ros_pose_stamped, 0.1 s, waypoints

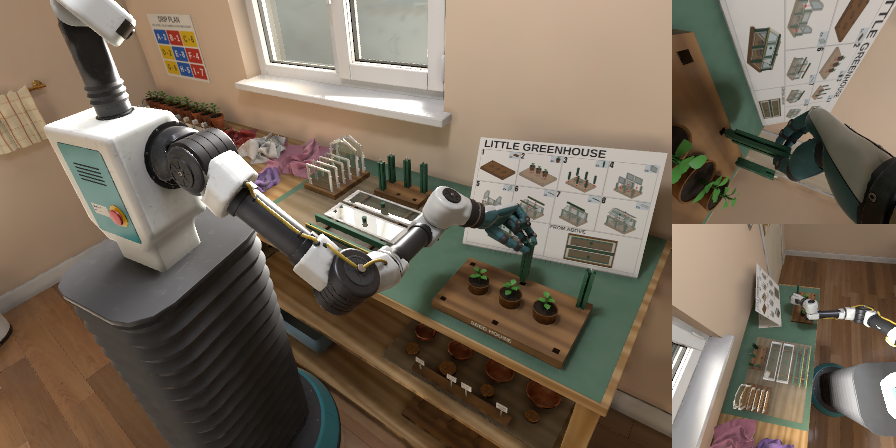R 412 -688 905, -12 -84 -54, 99 -13 -3, 14, tips 14 32 124, 23 61 125, 6 60 125, -10 43 56, -22 42 51. Base. Camera -419 -772 1555, 66 48 -58, 51 -85 -13
pose: {position: {x: 0.4116, y: -0.6883, z: 0.9050}, orientation: {x: 0.654, y: 0.583, z: -0.369, w: 0.310}}
gripper: {position: 0.0135}
thumb: {thumb_x: 0.0145, thumb_y: 0.0323, thumb_z: 0.1239}
index: {index_x: 0.0233, index_y: 0.0612, index_z: 0.1247}
middle: {middle_x: 0.0059, middle_y: 0.0604, middle_z: 0.1254}
ring: {ring_x: -0.0102, ring_y: 0.0428, ring_z: 0.0561}
little: {little_x: -0.0217, little_y: 0.0416, little_z: 0.0508}
base: {forward: 0.0000, left: 0.0000, turn_left: 0.000}

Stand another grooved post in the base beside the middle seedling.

pose: {position: {x: 0.4127, y: -0.6898, z: 0.9041}, orientation: {x: 0.657, y: 0.580, z: -0.369, w: 0.310}}
gripper: {position: 0.0005}
thumb: {thumb_x: 0.0157, thumb_y: 0.0425, thumb_z: 0.1209}
index: {index_x: 0.0230, index_y: 0.0567, index_z: 0.1236}
middle: {middle_x: 0.0063, middle_y: 0.0552, middle_z: 0.1226}
ring: {ring_x: -0.0104, ring_y: 0.0431, ring_z: 0.0560}
little: {little_x: -0.0213, little_y: 0.0416, little_z: 0.0507}
base: {forward: -0.0002, left: -0.0003, turn_left: 0.000}
